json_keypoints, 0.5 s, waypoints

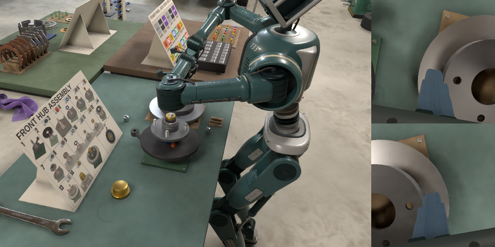R 420 -163 99, 25 0 -97, 1 -100 0, 0. L 415 37 101, 26 0 -97, 0 -100 0, 0. Base. Camera 126 1195 845, 15 -81 -57, -97 -23 6
{"right": {"points": [389.8, -163.4, 215.3, 419.6, -152.8, 99.1, 419.9, -172.8, 99.1]}, "left": {"points": [384.4, 37.0, 216.6, 415.1, 27.5, 100.5, 415.0, 47.5, 100.6]}, "base": [0.0, 0.0, 0.000]}

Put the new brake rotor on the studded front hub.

{"right": {"points": [387.5, -157.7, 186.0, 417.3, -147.0, 69.8, 417.6, -167.3, 69.8]}, "left": {"points": [384.8, 31.0, 187.7, 415.4, 20.8, 71.6, 415.4, 42.2, 71.7]}, "base": [0.1, 0.0, 0.000]}
